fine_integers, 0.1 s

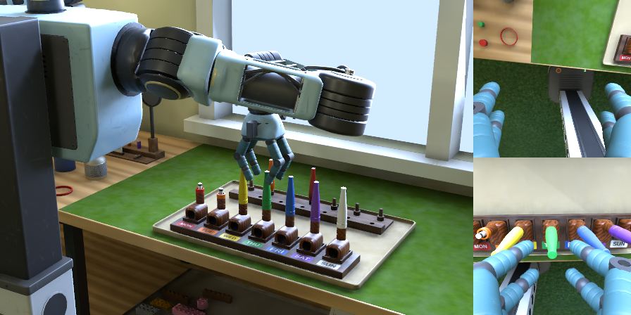R 362 -263 945, -1 -2 -100, -10 -99 2, 38, tips 19 -27 131, 19 27 131, -19 24 131, -19 -24 131. L 323 181 1087, 0 0 -100, 0 -100 0, 112, tips 19 66 131, 19 -66 131, -19 -66 131, -19 66 131. Base. Camera -828 -816 1439, 84 43 -33, 46 -89 -1
36151,-26329,94505,31139,-1524,-66,3807,1876,-2743,13085,1857,2684,13108,-1857,2371,13056,-1857,-2389,13071,32287,18107,108734,-31402,0,30,11170,1857,6610,13104,1857,-6606,13105,-1857,-6606,13105,-1857,6614,13101,0,0,0

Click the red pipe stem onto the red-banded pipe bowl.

40925,-26795,97255,31219,-1528,-19,4027,1877,-2877,13073,1857,2818,13121,-1857,2768,13094,-1857,-2768,13136,32299,18113,108725,-31415,-1,37,11170,1857,6610,13104,1857,-6606,13105,-1857,-6606,13105,-1857,6614,13101,0,3,3
